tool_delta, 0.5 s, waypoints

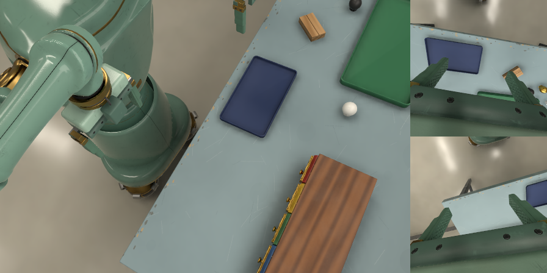R -221 585 286, 0 100 0, 54 0 84, 110. L 54 637 594, 0 100 0, 54 0 84, 110. Base. Camera 844, -8 91 40, 100 9 0

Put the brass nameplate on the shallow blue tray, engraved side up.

R500500500 L500500500 B486501533
